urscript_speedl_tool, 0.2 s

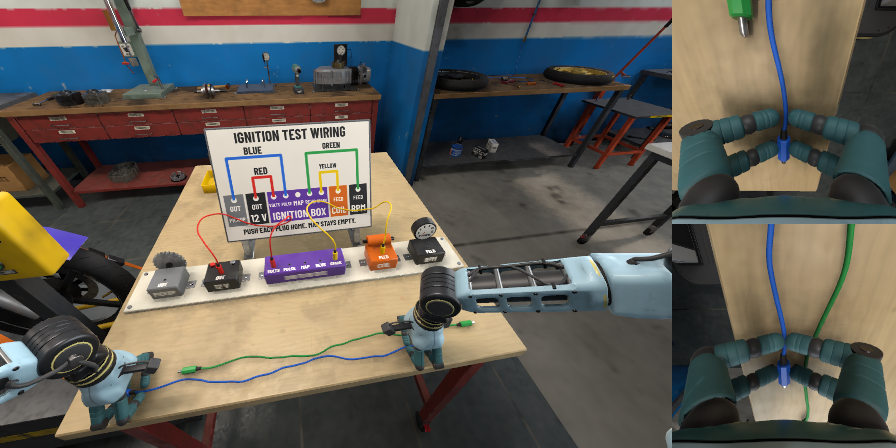R 181 603 266, 0 100 0, -16 0 99, 0, tips 19 -7 109, 19 9 108, -19 13 108, -19 -13 108. L -404 603 173, 0 100 0, 16 0 -99, 7, tips 19 11 108, 19 -12 108, -19 -13 108, -19 13 108. Base. Camera 595, 0 65 76, 100 0 0

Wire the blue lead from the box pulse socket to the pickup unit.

speedl(in_tool([0.000, 0.000, 0.000, 0.00, 0.00, 0.00]), a=5) # right
rq_move(255) # right
set_thumb([0.000, -0.003, 0.002]) # right
set_index([0.000, 0.001, -0.001]) # right
set_middle([0.000, 0.000, 0.000]) # right
set_ring([0.000, 0.000, 0.000]) # right
speedl(in_tool([0.000, 0.000, 0.000, 0.00, 0.00, 0.00]), a=5) # left
rq_move(255) # left
set_thumb([0.000, -0.014, 0.001]) # left
set_index([0.000, 0.013, 0.000]) # left
set_middle([0.000, -0.008, 0.001]) # left
set_ring([0.000, 0.013, 0.002]) # left
set_base([0.000, 0.000, 0.00])
